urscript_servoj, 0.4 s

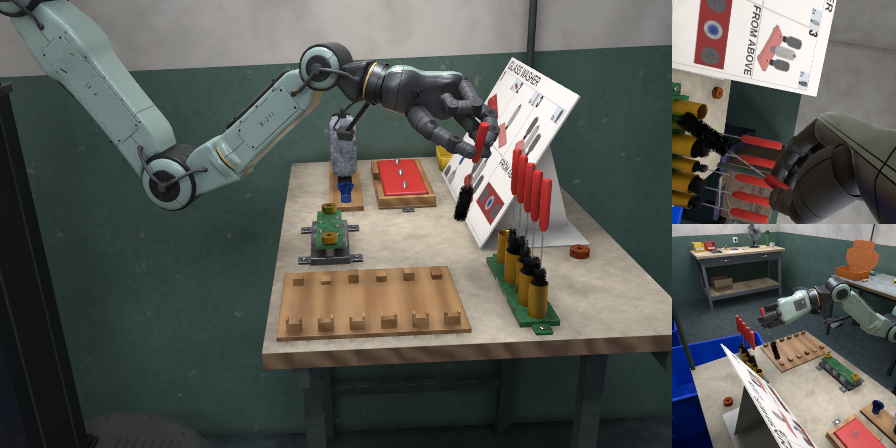R joints 9 29 102 -6 -58 -62, 807 -170 1075, 53 -71 -46, 83 54 12, 8, tips 19 43 148, 30 71 150, 8 70 149, -14 51 67. Torso joints 613. Base. Camera 713 -1136 1349, -11 92 -38, 99 10 -5
servoj([0.1609, 0.4995, 1.7813, -0.1054, -1.0089, -1.0856])
rq_move(237)
set_thumb([0.019, 0.043, 0.148])
set_index([0.030, 0.071, 0.150])
set_middle([0.008, 0.070, 0.149])
set_ring([-0.014, 0.051, 0.067])
set_torso([0.613])
set_base([0.000, 0.000, 0.0000])

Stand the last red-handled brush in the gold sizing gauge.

servoj([0.0723, 0.4603, 1.7098, -0.2221, -0.7340, -1.2137])
rq_move(255)
set_thumb([0.020, 0.052, 0.146])
set_index([0.030, 0.068, 0.148])
set_middle([0.008, 0.067, 0.148])
set_base([0.000, 0.000, -0.0003])
